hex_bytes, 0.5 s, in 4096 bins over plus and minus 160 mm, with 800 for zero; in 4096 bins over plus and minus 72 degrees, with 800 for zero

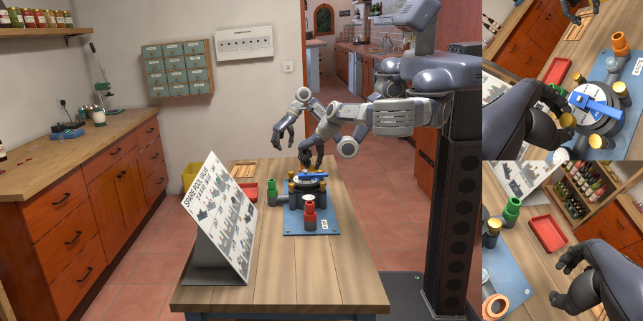R 144 494 1487, 0 100 0, -93 0 -37, 35, tips 15 22 124, 24 72 126, 6 72 125, -9 40 66, -22 39 60. L 214 485 1208, 0 100 0, 76 0 -65, 18, tips 15 -29 124, 24 -62 126, 6 -62 125, -10 -43 56, -22 -42 51. Base. Camera 659, -3 34 94, 100 10 0

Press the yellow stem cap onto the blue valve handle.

7F87FD802800800800A3B8008008008008008008008008008008008008008008009305F38DE7FA800886F6D800800800800800800800800800800800800800800800800800800
